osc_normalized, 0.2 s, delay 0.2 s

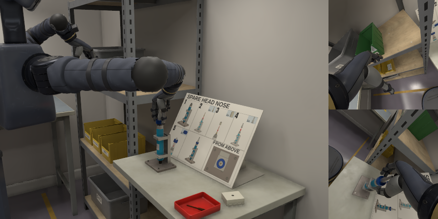R 469 -274 200, 0 -1 -100, 32 95 0, 41, tips 14 18 124, 24 75 125, 6 75 125, -10 41 65, -21 40 59. L 385 126 389, 0 0 -100, -100 0 0, 96, tips 15 12 123, 21 -106 124, 4 -106 125, -13 -107 122, -28 -104 102. Base. Camera -326 -1102 532, 68 69 -25, 71 -71 -1

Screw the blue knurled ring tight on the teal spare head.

[-0.006, -0.001, 0.000, -0.002, 0.010, 0.600, 0.13, 0.000, 0.000, 0.000, 0.000, 0.000, 0.000, 0.000, 0.000, 0.000, 0.000, 0.000, 0.000, 0.000, 0.000, 0.000, 0.000, 0.000, 0.000, 0.000, 0.000, 0.000, -1.00, 0.000, 0.000, 0.000, 0.000, 0.000, 0.000, 0.000, 0.000, 0.000, 0.000, 0.000, 0.000, 0.000, 0.000, 0.000, 0.000, 0.000, 0.000]
